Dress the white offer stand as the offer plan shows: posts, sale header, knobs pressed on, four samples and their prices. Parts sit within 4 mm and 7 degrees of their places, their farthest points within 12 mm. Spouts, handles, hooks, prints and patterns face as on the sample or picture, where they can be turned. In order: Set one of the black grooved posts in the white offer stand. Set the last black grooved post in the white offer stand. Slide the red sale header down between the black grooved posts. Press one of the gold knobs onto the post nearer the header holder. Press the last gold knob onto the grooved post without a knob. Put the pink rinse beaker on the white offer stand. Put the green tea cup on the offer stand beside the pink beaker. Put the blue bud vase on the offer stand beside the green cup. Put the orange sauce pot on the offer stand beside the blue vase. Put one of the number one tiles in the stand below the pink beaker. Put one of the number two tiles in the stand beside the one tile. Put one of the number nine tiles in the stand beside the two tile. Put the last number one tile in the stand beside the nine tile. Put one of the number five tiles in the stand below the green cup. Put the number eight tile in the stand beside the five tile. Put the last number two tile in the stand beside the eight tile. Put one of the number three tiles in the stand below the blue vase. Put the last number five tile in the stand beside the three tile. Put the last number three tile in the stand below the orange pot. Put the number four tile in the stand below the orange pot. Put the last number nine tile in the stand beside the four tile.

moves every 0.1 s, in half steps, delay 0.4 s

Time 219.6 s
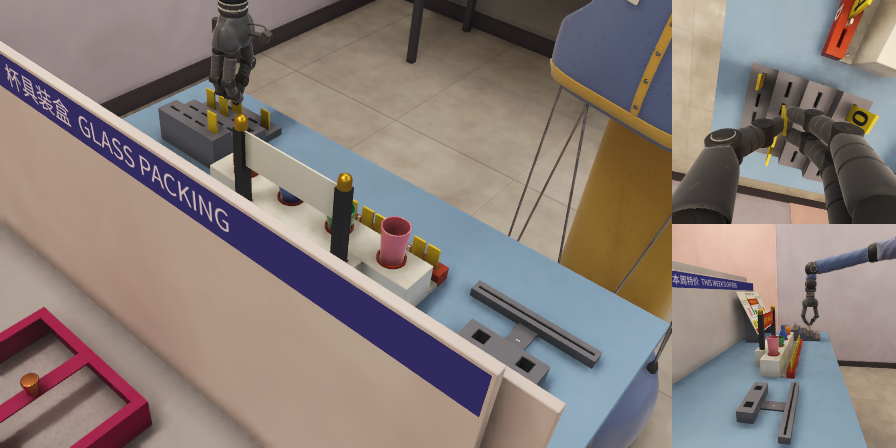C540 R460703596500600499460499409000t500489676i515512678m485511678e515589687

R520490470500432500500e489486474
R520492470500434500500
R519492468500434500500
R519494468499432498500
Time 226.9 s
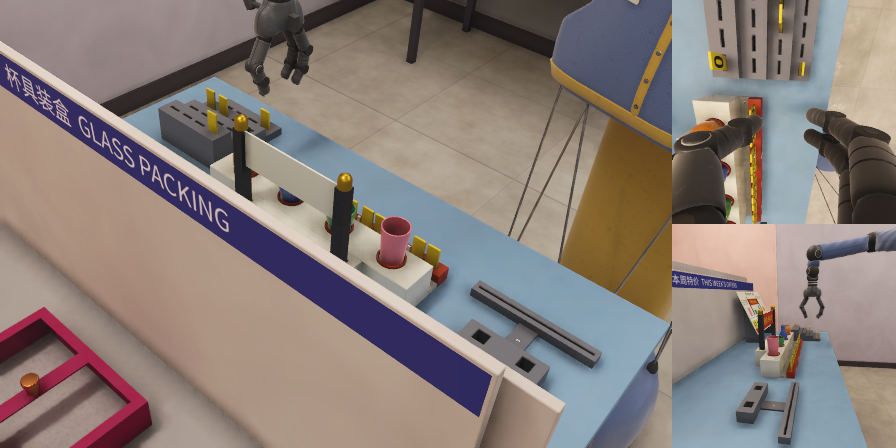C540 R484687582500600501566499575055t500461677i515538678m485538678e514574681

hold
hold
hold
hold
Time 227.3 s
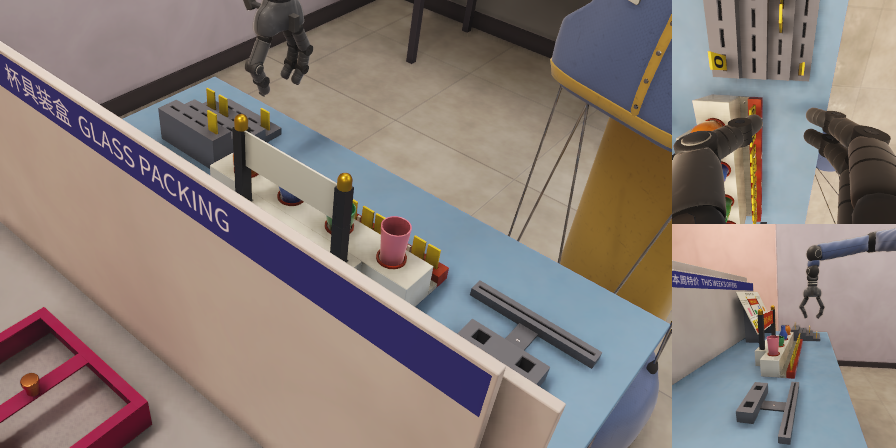C540 R484687582500600501566499575055t500461677i515538678m485538678e514574681

done
